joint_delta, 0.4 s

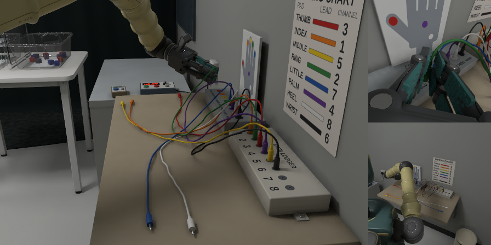R joints 112 -9 37 65 -99 -97 -41, 948 -34 922, 38 -87 -33, -93 -34 -17, 10. Torso joints 525. Base. Camera 242 -920 1219, 52 76 -38, 83 -56 0

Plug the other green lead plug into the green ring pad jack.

R501487414541398525463490 B500500500
